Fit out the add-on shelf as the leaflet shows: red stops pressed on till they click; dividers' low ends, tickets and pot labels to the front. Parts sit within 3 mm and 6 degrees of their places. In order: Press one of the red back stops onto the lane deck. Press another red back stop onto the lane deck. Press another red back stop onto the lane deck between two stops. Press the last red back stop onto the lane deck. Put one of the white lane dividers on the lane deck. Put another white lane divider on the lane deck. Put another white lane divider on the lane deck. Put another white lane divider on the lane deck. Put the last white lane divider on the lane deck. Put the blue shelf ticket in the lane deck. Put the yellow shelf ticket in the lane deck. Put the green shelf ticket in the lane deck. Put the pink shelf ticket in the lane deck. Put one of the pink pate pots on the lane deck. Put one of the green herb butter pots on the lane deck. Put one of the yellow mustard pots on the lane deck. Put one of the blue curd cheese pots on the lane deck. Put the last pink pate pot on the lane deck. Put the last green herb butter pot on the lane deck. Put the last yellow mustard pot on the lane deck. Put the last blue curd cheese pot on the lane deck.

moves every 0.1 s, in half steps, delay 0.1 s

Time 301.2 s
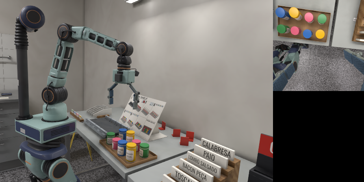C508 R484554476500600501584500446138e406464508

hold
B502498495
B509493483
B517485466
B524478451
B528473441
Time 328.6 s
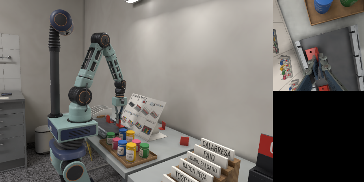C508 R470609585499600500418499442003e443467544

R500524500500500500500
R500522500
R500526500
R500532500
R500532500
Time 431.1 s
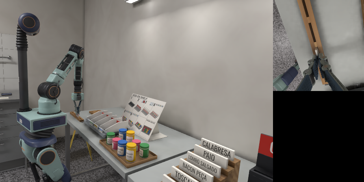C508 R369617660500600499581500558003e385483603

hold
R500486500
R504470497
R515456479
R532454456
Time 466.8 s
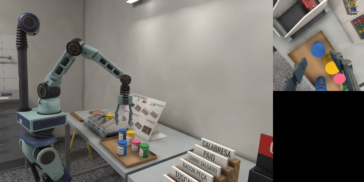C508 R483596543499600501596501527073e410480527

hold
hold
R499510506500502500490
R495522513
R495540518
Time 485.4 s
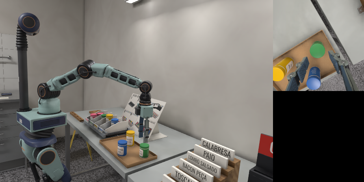C508 R515602497499600501532501405063e432514514

R511548506
R504532502
R501516498
hold
hold
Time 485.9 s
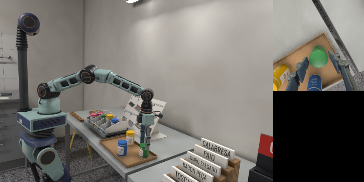C508 R517611498500600501532501405063e434518514

R499500502500500500486
hold
R500500500
hold
hold
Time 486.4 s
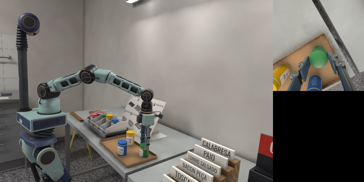C508 R516611498500600501532501405052e434518514

hold
R500484500
R500464500
R495432504
R492408512
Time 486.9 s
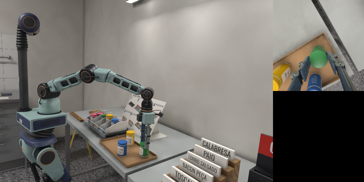C508 R516606498499600501532501405051e432514515

R477402527500498500500e469436509
R464414544500496500500e458424512
R448434561500496500500e447414520
R438454576499494502500e444416525
R434472581499492502500
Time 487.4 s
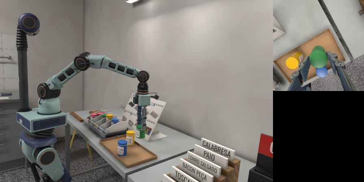C508 R507584510500600500535500406051e420493520

R432484584502492501500
R432490584502494501500
R431492586501494503500
R431492586501494503500
R432490584502494501500
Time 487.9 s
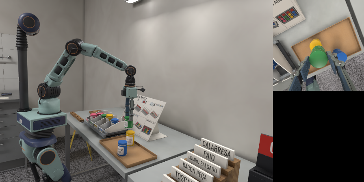C508 R487580533500600500541500409051e405476530

R429490585502492501500
R430490583501492503500e452468532
R431490586501494503500e453472530
R432490584500494500500
R431490586500492500500
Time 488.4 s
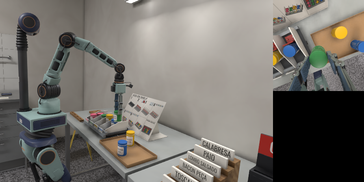C508 R468578556500600500546500411051e390467540

R432490584501492503500
R432492584501494503500
R429492585502494501500
R429490585502492501500
R430490583501492503500
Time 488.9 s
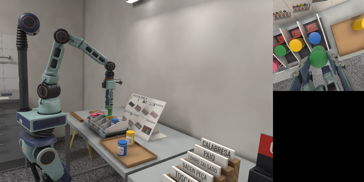C508 R448576579500600500552499415051e377462550

R433496582501494503500
R435504581502494501500
R441522571502494501500
R452538558502496501500
R465554542501496503500
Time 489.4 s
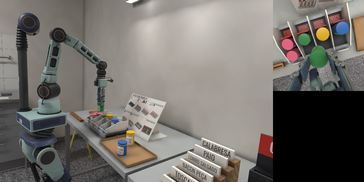C508 R430578600500600499557500418051e373462554

R475564530e557514498
R486566518e563516496
R494564508
R498552504
R499538502
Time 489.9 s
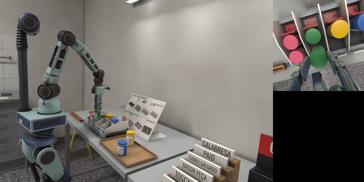C508 R426595606499600499558500419051e389466555

R500518500
R500504500
hold
hold
R504504502
R505510503501498498500
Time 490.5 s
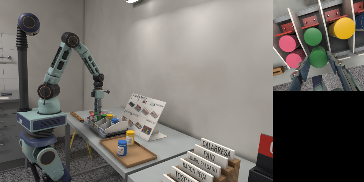C508 R426599606499600500558500419051e391467556

R503516504
R499518502500500500500
R500518500
R501514498
R498508499
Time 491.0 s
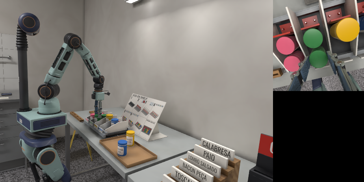C508 R426604606499600500559500419051e395469557

R498502499500500500507
R500500500
hold
hold
hold
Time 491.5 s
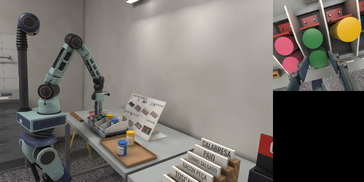C508 R426605606500600500559500419058e395469557

hold
R500484500
R501466498
R509440487
R523426473500496500515
R544442450500492500500
